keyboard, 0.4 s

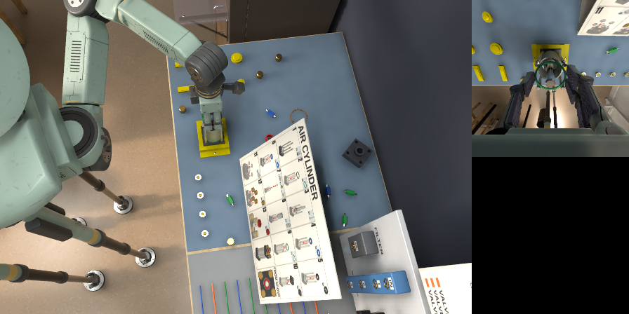R -45 943 448, 0 100 0, 14 0 -99, 55. Base. Camera 1938, 2 95 33, 100 -2 0

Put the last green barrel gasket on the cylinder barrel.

> f26 s1 x6
